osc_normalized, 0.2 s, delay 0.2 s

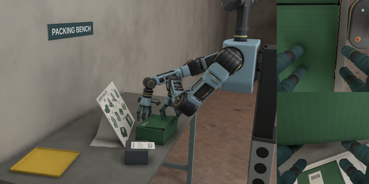R 576 -51 852, 8 17 -98, -1 99 17, 52, tips 19 -34 131, 19 34 131, -19 33 131, -19 -33 131. L 405 -38 886, 8 1 -100, -100 1 -8, 53, tips 18 34 131, 19 -36 131, -19 -35 131, -19 34 131. Base. Camera -101 1591 1493, 38 -89 -26, -92 -40 2

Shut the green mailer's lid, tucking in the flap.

[0.000, 0.000, 0.000, 0.000, 0.000, 0.000, 0.07, 0.000, 0.000, 0.000, 0.000, 0.000, 0.000, 0.000, 0.000, 0.000, 0.000, 0.000, 0.000, -0.002, 0.000, -0.014, 0.000, 0.000, 0.000, 0.11, 0.000, 0.000, 0.000, 0.000, 0.006, 0.002, 0.000, 0.000, 0.000, 0.000, 0.000, 0.000, 0.000, 0.000, 0.000]
